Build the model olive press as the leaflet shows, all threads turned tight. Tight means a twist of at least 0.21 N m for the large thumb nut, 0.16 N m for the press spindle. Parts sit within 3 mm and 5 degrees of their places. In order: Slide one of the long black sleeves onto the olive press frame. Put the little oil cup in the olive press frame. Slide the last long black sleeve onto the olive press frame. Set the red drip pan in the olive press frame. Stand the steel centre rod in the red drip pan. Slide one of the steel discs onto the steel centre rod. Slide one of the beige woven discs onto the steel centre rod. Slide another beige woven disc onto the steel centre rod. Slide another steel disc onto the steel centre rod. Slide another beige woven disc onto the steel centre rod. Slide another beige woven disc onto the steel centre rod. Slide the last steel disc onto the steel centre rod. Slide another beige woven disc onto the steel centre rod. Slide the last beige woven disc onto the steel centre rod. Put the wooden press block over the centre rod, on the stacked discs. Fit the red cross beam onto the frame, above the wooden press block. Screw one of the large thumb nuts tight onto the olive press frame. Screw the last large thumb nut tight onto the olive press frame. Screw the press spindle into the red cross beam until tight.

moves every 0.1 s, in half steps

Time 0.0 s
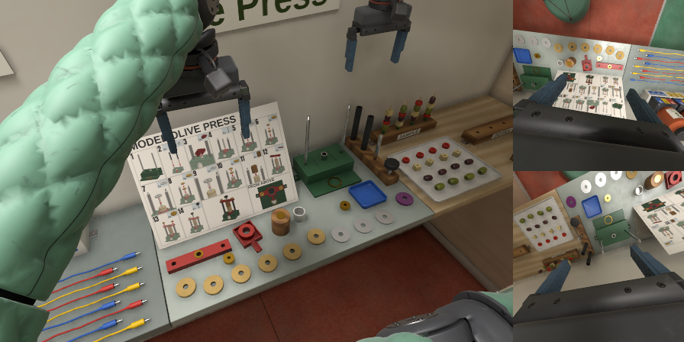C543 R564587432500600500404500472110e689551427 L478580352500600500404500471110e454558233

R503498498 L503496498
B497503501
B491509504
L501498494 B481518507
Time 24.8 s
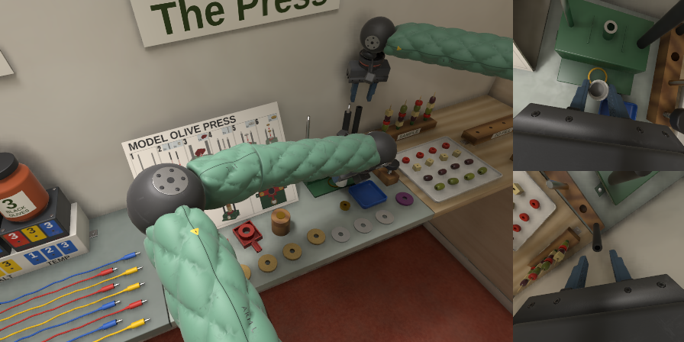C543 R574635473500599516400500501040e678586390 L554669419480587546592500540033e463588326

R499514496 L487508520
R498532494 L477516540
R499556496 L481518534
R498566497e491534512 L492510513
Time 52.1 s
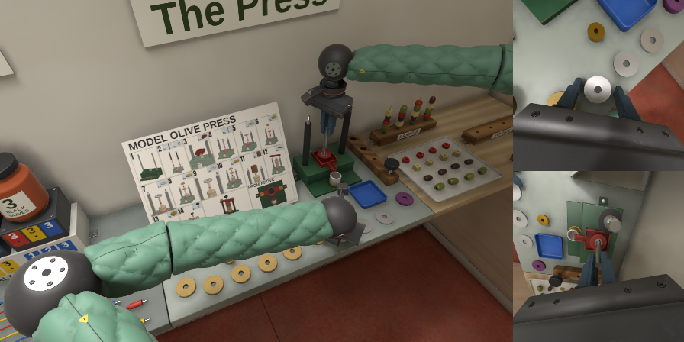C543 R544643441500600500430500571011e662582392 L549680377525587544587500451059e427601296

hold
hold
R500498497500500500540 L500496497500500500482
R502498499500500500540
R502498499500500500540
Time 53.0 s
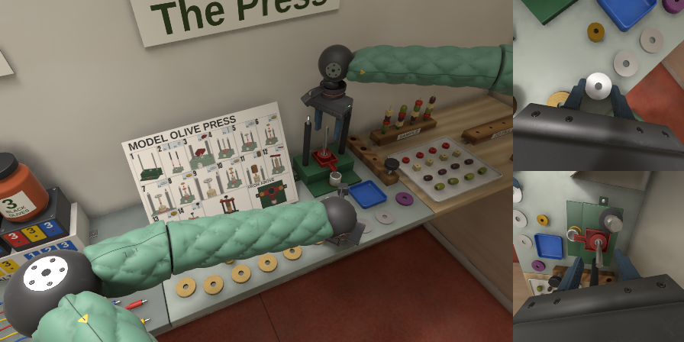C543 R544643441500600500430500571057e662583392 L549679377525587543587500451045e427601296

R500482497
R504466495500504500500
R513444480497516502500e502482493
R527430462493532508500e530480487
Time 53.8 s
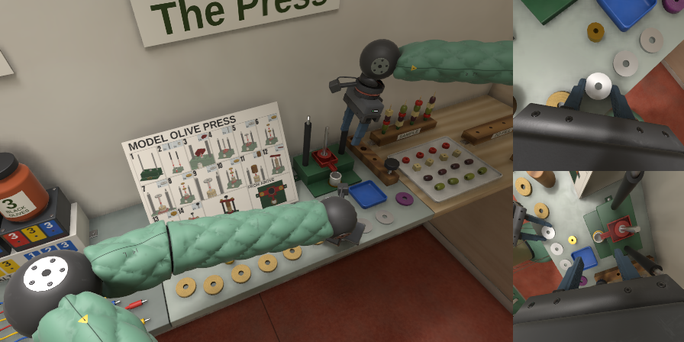C543 R558636422480598498482498598057e686579385 L549679377525587543587500451045e427601296

R566548415496582528500e623532460 L500490510500494500500
R564546416500584530500e619528452 L499478521500488500500
R564544419505582526500e605524450 L498458544500480500500
R562540426508576524500e586522455 L497440565502470499500
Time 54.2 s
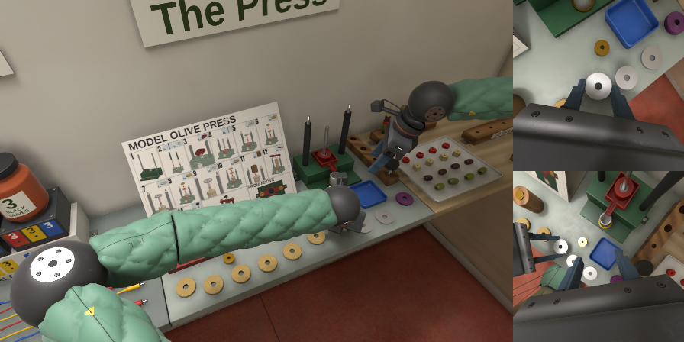C543 R572646406464592517540499592057e713584375 L549674384520587546592500461045e429599298

R551534439507562520500e560522467 L497430582502460499500
R541526451506550515500e540516477 L496424591500456500500
R529516468506534511500e520514487 L496420594500456500500
R517510480505522506500 L496416594501454502500
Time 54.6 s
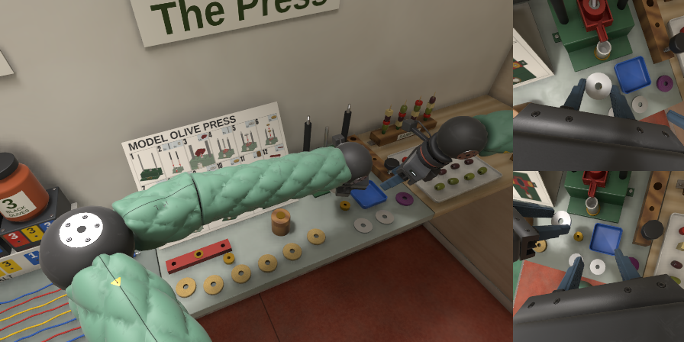C543 R580651398463587533567500575057e724587368 L548658403505587549600499491045e439590307

R506502488501510502500 L496418591501456502500
L498420590503456500500
R499496496 L496420588503456500500e576464548
L496426581503458500500e578466546
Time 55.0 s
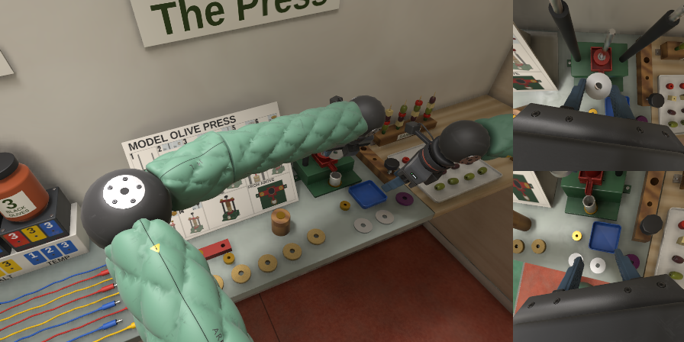C543 R581652397464587534569500573057e725587367 L547643422489587549598500522045e453581316

L497436565500468500500e567476539
L497448552500474500500
L497466535501482502500
L497478520503488500500
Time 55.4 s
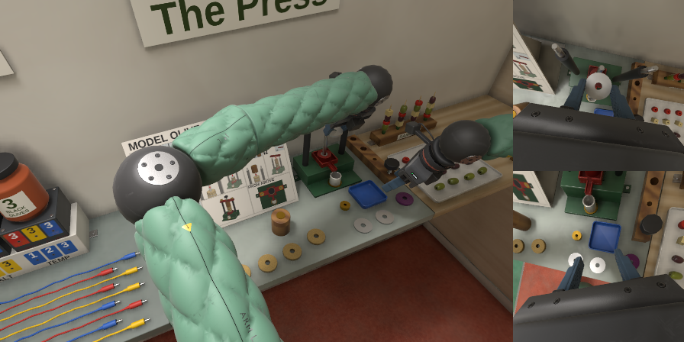C543 R581652397464587534569500573057e725587367 L547634433480587546592500538045e464576321

L498488507
hold
hold
hold
L487498525
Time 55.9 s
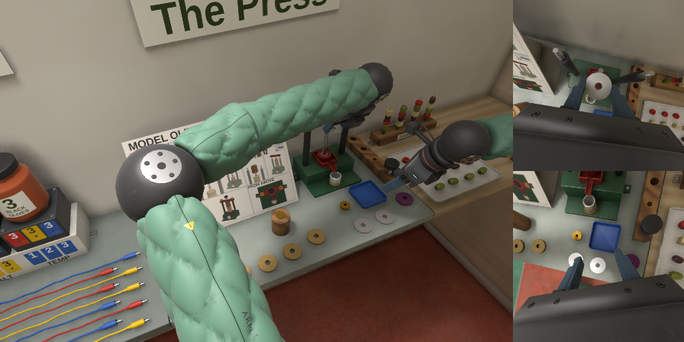C543 R581652397464587534569500573057e725587367 L547633433480586546592500540045e465575322

L477500550
L481504542
L492506513
L498508497
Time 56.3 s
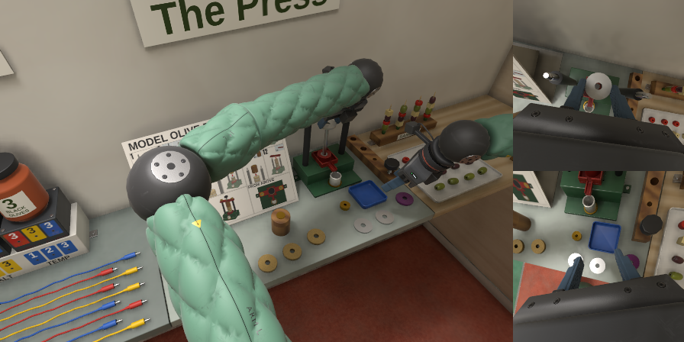C543 R581652397464587534569501573057e725587367 L544635441480587546592500540045e467578324

L498512494e508514511
L498524497e508520514
L499538498e508526517
L499564498e504538519
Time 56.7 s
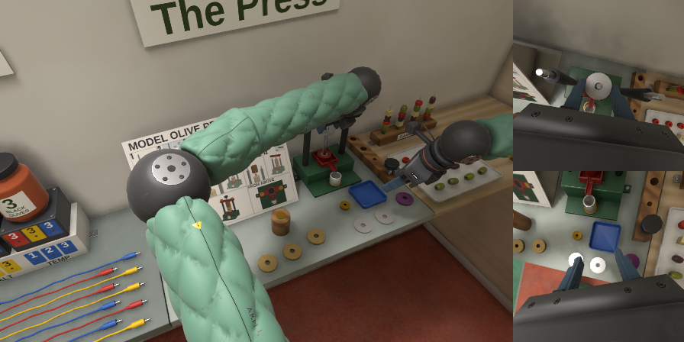C543 R581652397464587534569500573057e725587367 L544640441480586546592500540045e466580325

L499584496
L499588496
L499570496
L499548496
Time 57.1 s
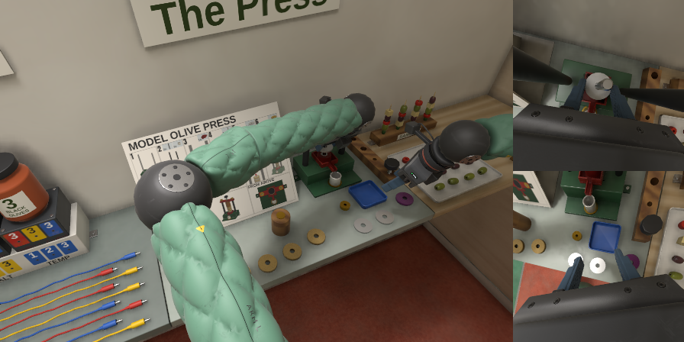C543 R581652397464587534569500573057e725587367 L544657441480586546592500540045e465588327

L499526496
L500510497
hold
hold
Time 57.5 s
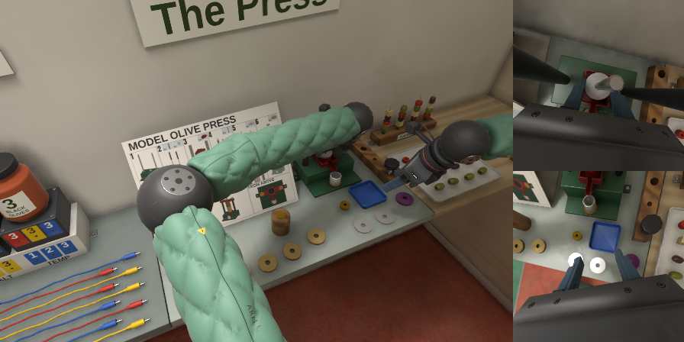C543 R581652397464587534569500573057e725587367 L544662440480586546592500540045e465591328

hold
hold
hold
L498494497
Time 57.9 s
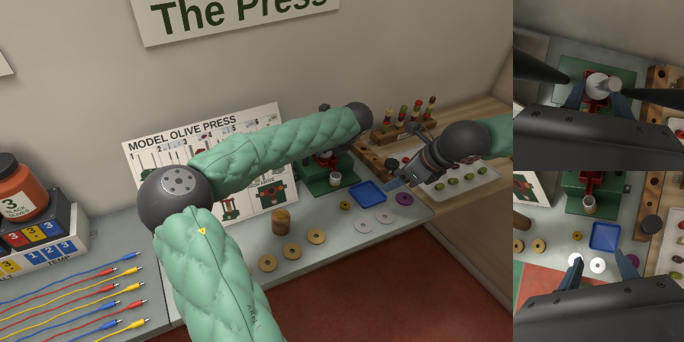C543 R581652397464587534569500573057e725587367 L544662441480586546592500540045e465591328

hold
hold
L499496496
hold
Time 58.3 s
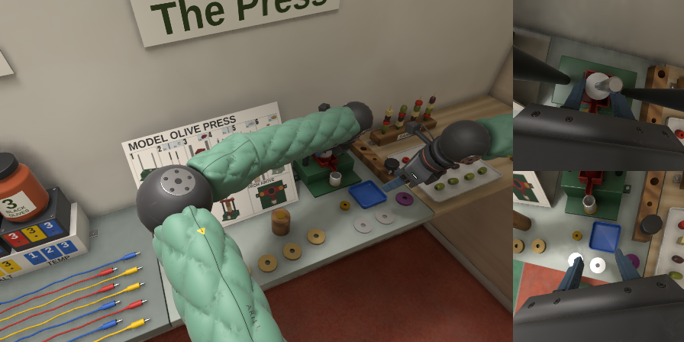C543 R581652397464587534569500573057e725587367 L544661440480586546592500540045e465590328

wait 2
L500498497500500500513
hold
L498496497
L498496497
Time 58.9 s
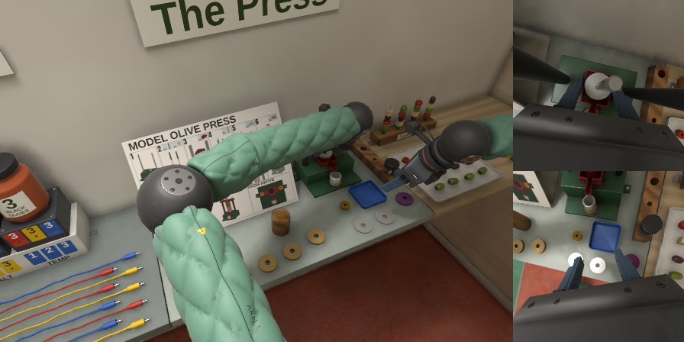C543 R581652397464587534569500573057e725587367 L544661440480586546592500540058e465591328

L500494493
L506488481e508496504
L504480462
L492474430
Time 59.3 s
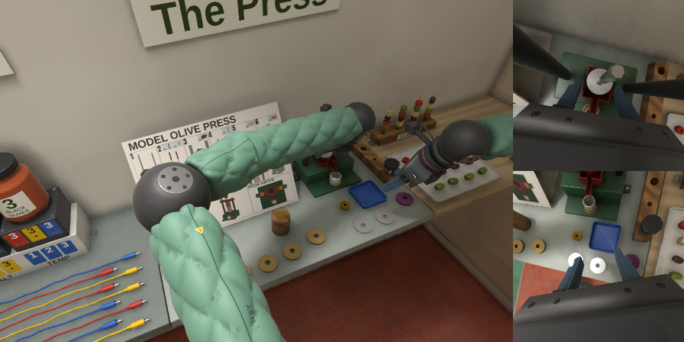C543 R581652397464587534569500573057e725587367 L544660437480586546592500540058e464588326

L472476406
L446486395e429488443
R494498495 L426496396499502498500e419496433
R484502492 L417502394e413504425
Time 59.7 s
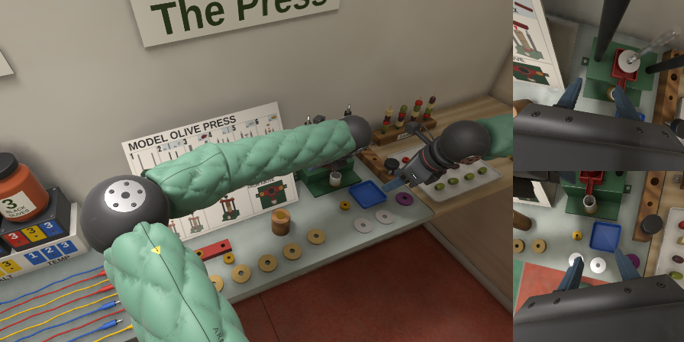C543 R580652397463587534569500573057e725587368 L535657417480586547592500539058e449584313

R466506485 L415502394498502501500e413506418
R441512475 L415502394498502501500e416506413
R418518462 L415502394e418512409
R401522455 L413504392e419512400
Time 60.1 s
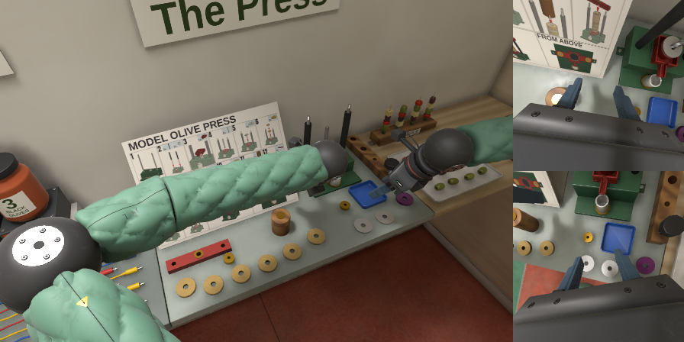C543 R570655392464587534569500573057e713583374 L519658396481586547593500538058e431584294

R390526451502500499500 L413504392500502500500e423518395
R387526450 L416502393e429520390
R390524451 L416502393e432524384
R399522453 L419502396497502500500e437532380
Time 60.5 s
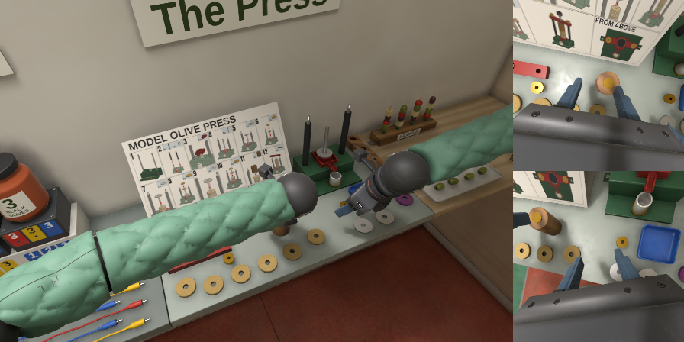C543 R547660383464587535569499572057e686576384 L501659374482586547593500537058e416587270

R406524456 L419500396e439536370
R426528466 L420506398500502500500e450538367
R452528476 L431516409
R479526489 L453532435
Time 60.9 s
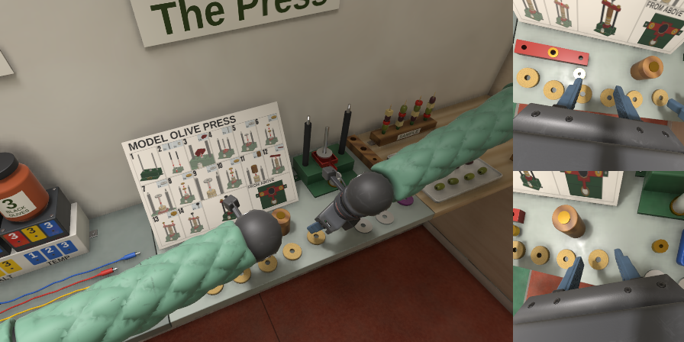C543 R531667375465587535569499573057e665576389 L485661353483586548594499535058e405594241

R496518498 L477544463
R505510504 L491542484498500501500
L499528496
hold
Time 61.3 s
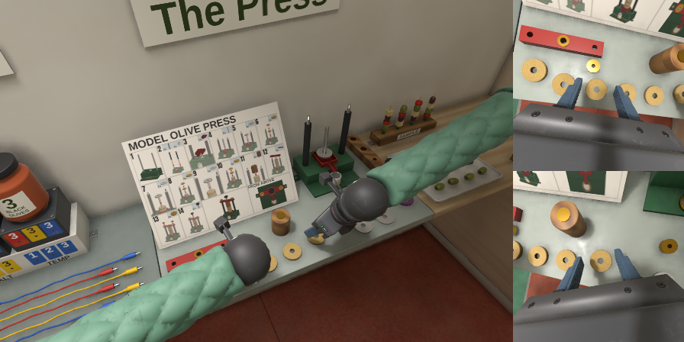C543 R530670375464587534569500573057e663578391 L481669348483587547594500535058e402600235

hold
hold
hold
L503498500
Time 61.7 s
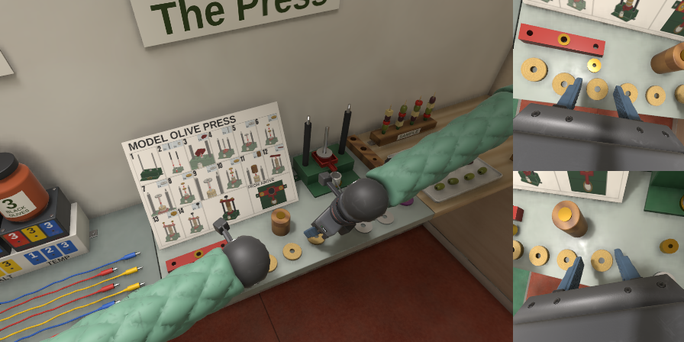C543 R530669375464587535569499573057e663578391 L481670348483587547594500535058e402600235

hold
R504498499 L506498501
R506498501 L507498502
R506498501
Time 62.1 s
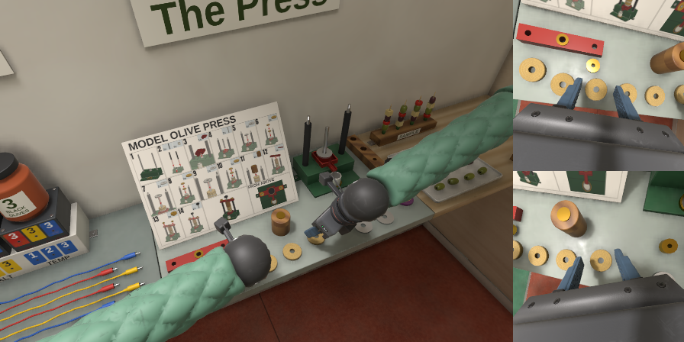C543 R530669375464587535569500573057e663578391 L481670348483587547594500535058e402600236

hold
hold
R502500499
R503508498
